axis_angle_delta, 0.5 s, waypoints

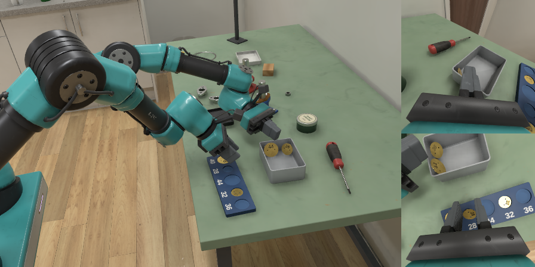R 726 32 75, 59 -14 -80, -20 -98 2, 27. L 877 88 71, 44 -85 -28, -89 -45 -1, 0. Camera 515 -798 726, 13 82 -56, 97 -21 -9

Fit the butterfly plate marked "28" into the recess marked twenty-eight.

right position: -1.2 0.9 -2.2; rotation: 0.72 0.02 0.69 2.4; gripper: 2.5
left position: -0.1 -0.1 -1.0; rotation: 0.70 0.71 -0.03 1.1; gripper: 0.0
